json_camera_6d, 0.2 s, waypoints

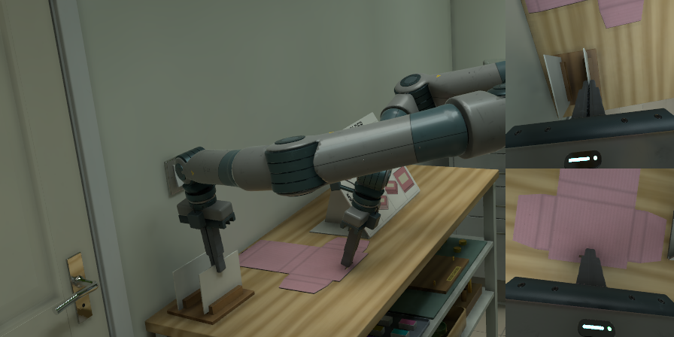R 244 238 1895, -19 87 44, 52 -29 80, 0. L -81 228 1722, 19 91 38, 82 7 -57, 2. Base. Camera 794, -11 -95 -28
{"right": {"position": [0.244, 0.238, 1.895], "rotation": [-0.830, -0.387, 0.401, 0.523, -0.291, 0.801], "gripper": 0.000}, "left": {"position": [-0.081, 0.228, 1.722], "rotation": [0.547, -0.417, 0.725, 0.816, 0.071, -0.574], "gripper": 0.002}, "base": [0.000, 0.000, 0.000]}

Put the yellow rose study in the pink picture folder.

{"right": {"position": [0.304, 0.243, 1.858], "rotation": [-0.832, -0.379, 0.405, 0.523, -0.291, 0.801], "gripper": 0.000}, "left": {"position": [-0.034, 0.181, 1.730], "rotation": [0.554, -0.413, 0.723, 0.828, 0.183, -0.530], "gripper": 0.000}, "base": [0.000, 0.000, 0.001]}
